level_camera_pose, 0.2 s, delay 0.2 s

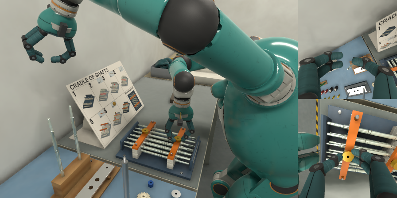R 120 470 627, 0 100 1, -99 -1 13, 20, tips 0 -19 145, 12 17 146, -12 19 146. L -281 143 532, -51 86 10, 71 35 61, 19, tips 0 18 129, 12 -17 131, -12 -17 130. Base. Camera 554, 0 43 90, 100 -1 0
R530618407500600501401499513020t500500500i500500500m500500500 L430536383449586510571535561019t500500500i500500500m500500500 B500500500

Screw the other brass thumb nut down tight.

R530618407500600501435499576005t500524489i500484494m500483493
